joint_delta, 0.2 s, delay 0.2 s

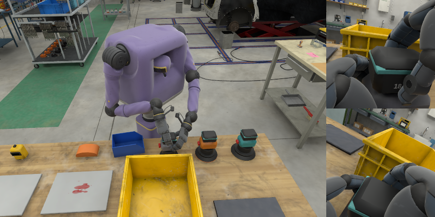R joints -5 15 -21 125 156 85 -107, 396 -240 1019, 28 12 -95, 68 -72 11, 54, tips 17 5 106, 26 74 106, 7 75 106. L joints 46 -10 -82 43 126 -18 -29, 406 -227 974, -37 -70 -62, -81 57 -15, 61, tips 17 -3 106, 26 -79 106, 7 -79 106. Torso joints 537. Camera 908 -836 1828, -54 58 -61, 74 67 -1

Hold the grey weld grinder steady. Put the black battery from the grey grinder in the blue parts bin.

R516497502533503542479485t503542490i500471492m500483497 L495503504506499505493485t502459491i500529494m500517499
